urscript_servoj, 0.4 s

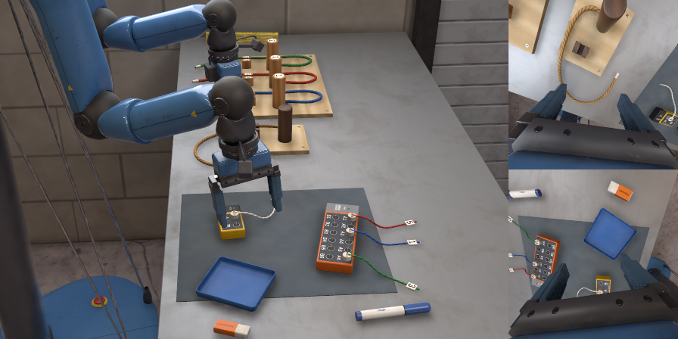R joints 46 7 110 0 -108 -138, 367 -512 996, 10 -10 -99, -99 -4 -10, 94. L joints -37 16 94 0 -105 -139, 448 -68 975, 6 -5 -100, 5 -100 6, 94. Torso joints 801. Base. Camera 70 -1551 1769, 24 81 -54, 96 -29 -1
servoj([0.8042, 0.1184, 1.9125, 0.0046, -1.8913, -2.4072]) # right
rq_move(0) # right
servoj([-0.6537, 0.2737, 1.6390, 0.0056, -1.8298, -2.4326]) # left
rq_move(0) # left
set_torso([0.801])
set_base([0.000, 0.000, 0.0000])

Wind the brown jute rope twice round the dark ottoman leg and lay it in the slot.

servoj([0.8007, 0.1162, 1.9167, 0.0027, -1.8922, -2.4045]) # right
servoj([-0.6505, 0.2714, 1.6415, 0.0074, -1.8292, -2.4352]) # left
set_base([-0.014, -0.082, -0.0302])
